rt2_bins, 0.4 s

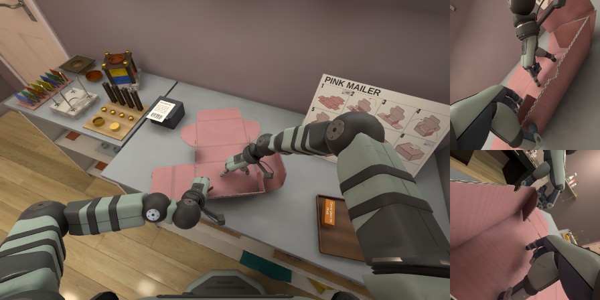R 512 -34 11, 9 2 -100, -9 100 1, 60, tips 12 -11 102, 13 86 105, 5 37 62, -9 34 55. L 416 66 53, 17 -2 -98, -98 12 -18, 20, tips 13 -13 91, 15 -55 92, 5 -36 62, -8 -34 56. Base. Head 0 54. Camera 121 1 711, 58 0 -81, 0 -100 0

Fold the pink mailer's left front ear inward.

0 128 128 128 128 128 128 112 128 128 128 128 128 128 128 128 128 128 128 128 124 122 127 127 128 130 206 128 125 128 129 130 127 128 128 128 128 128 127 128 128 128 128 128
